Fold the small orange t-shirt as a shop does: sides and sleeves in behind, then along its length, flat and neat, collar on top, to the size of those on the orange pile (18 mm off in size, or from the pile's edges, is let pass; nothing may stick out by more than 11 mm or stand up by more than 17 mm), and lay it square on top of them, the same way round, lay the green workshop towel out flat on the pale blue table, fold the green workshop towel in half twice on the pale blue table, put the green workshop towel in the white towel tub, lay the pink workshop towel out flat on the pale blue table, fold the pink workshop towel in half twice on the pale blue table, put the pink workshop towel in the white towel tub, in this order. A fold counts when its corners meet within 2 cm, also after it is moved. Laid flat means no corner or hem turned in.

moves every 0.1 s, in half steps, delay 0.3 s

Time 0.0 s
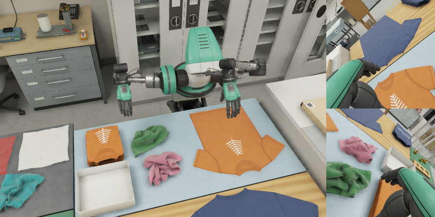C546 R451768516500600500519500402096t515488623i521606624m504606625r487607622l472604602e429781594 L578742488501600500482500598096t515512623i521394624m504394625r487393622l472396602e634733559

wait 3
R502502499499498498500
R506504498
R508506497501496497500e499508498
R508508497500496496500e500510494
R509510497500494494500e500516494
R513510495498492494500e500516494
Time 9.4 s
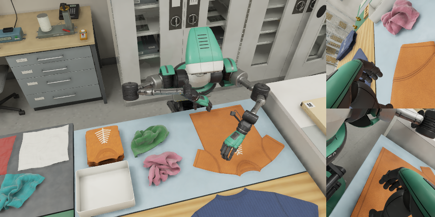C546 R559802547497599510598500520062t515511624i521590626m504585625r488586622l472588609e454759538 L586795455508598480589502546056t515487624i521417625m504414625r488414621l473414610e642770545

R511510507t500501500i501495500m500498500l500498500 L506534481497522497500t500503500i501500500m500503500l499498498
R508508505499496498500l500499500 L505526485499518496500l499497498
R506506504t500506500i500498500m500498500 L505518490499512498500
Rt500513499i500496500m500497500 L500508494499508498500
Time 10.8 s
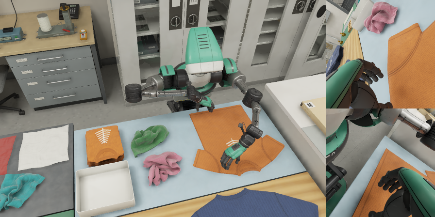C546 R563806549498599510597500524055t515512624i521582625m504582625r488584622l472585609e458758535 L588805448506597476597500524055t515488624i521418625m504418625r488417621l472415609e632774540

R498504501 L500504500
R498508501 L500508500
R498514501e501498502 L500516500498500501500
R500518500 L500520500499500503500
R500524500 L499526503499500503500
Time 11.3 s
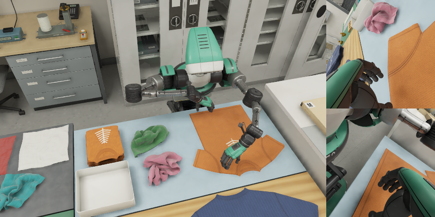C546 R563806549498599510597500524055t515512624i521582625m504582625r488584622l472585609e457759535 L588806448506597476597500524055t515488624i521418625m504418625r488417621l472415609e633775540

R498526501 L499526503499500503500
R498524501 L498526501499500503500
R499522503497500499500 L500524500
R498518501 L498518501
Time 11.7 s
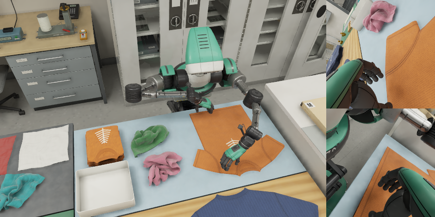C546 R563810549497599510597500524055t515512624i521582625m504582625r488584622l472585609e457760535 L588810448505597475597501524055t515488624i521418625m504418625r488417621l472415609e635778541

R498512501 L498512501
R500506500 L498506501
hold
hold
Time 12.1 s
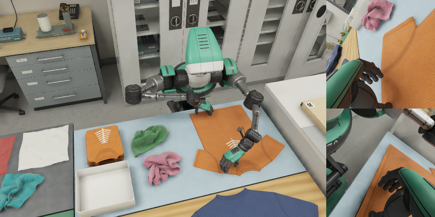C546 R563814549498600509597500524055t515512624i521582625m504582625r488584622l472585609e457761534 L588814448504597475597502524055t515488624i521418625m504418625r488417621l472415609e635780541

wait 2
L501500502
R500502500 L500502500
R500504500 L500506500
R499506503 L499506498
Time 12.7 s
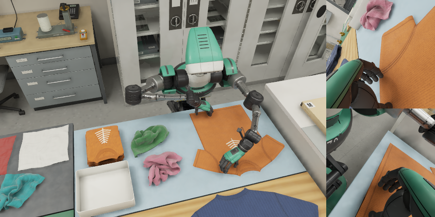C546 R563815549498600509597500524055t515512624i521582625m504582625r488584622l472585609e457761534 L588815448504597475597502524055t515488624i521418625m504418625r488417621l472415609e635781541

R499506503 L502506499
R499506503 L502506499
R501506502 L500506500
R501506502 L499508498
